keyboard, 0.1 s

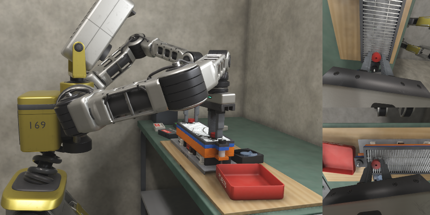R 161 215 891, 0 100 1, -44 -1 90, 23. L 110 216 1103, 0 100 0, -99 0 -11, 25. Base. Camera 1195, 0 16 99, 100 -1 0

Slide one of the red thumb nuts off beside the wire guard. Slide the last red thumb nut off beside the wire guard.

R> x23 L> f1 s1 x25
